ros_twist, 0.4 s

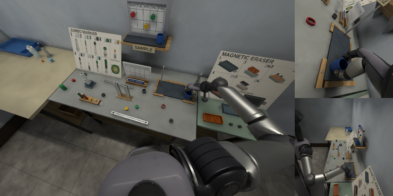R 421 -365 849, 1 0 -100, 85 53 0, 30, tips 13 17 104, 20 60 105, 5 60 105, -9 36 48. Base. Head -12 59. Camera 115 -16 1409, 51 -10 -86, -20 -98 0

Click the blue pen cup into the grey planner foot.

twist: {linear: {x: -0.002, y: 0.000, z: -0.017}, angular: {x: 0.00, y: 0.00, z: 0.00}}
gripper: {position: 0.015}
thumb: {thumb_x: 0.000, thumb_y: 0.003, thumb_z: 0.000}
index: {index_x: 0.000, index_y: 0.000, index_z: 0.000}
middle: {middle_x: 0.000, middle_y: 0.000, middle_z: 0.000}
ring: {ring_x: 0.000, ring_y: 0.000, ring_z: -0.002}
cmd_vel: {linear: {x: 0.000, y: 0.000}, angular: {z: 0.000}}
head: {pan: 0.00, tilt: 0.00}
